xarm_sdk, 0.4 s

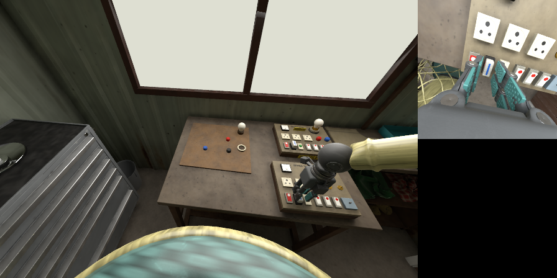R 473 -303 103, 1 0 -100, 6 -100 0, 28. Base. Camera 130 12 691, 70 12 -71, 17 -99 0
arm.set_servo_cartesian([473.4, -302.7, 103.0, -180.0, -0.6, 3.7])
arm.set_gripper_position(214)
base.move(0.0, 0.0, 0.0)

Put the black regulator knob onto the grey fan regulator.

arm.set_servo_cartesian([531.0, -233.0, 108.6, -180.1, -0.3, -5.4])
